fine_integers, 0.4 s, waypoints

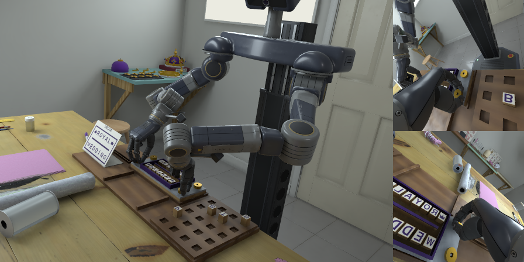R 463 -147 53, 7 1 -100, 100 -3 7, 0, tips 23 45 120, 23 55 124, 6 65 127, -10 43 56, -22 42 51. L 465 96 50, -5 -4 -100, 76 64 -7, 13, tips 13 -35 122, 23 -57 124, 7 -68 126, -10 -43 56, -22 -42 51. Base. Camera 1062 742 530, -66 -68 -32, -74 66 10
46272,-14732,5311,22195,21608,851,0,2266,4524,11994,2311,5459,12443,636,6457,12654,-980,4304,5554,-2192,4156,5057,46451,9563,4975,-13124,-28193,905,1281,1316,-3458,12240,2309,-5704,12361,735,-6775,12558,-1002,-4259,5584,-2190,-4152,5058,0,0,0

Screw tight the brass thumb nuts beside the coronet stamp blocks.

46166,-15069,5576,22228,21563,665,1315,1536,2995,12353,2409,6442,12497,622,6495,12444,-978,4091,6320,-2094,3997,5564,46593,9393,5030,-13091,-28253,877,1419,1345,-3285,12274,2342,-5872,12415,748,-6947,12578,-1009,-4221,5599,-2088,-3983,5209,21,-24,1
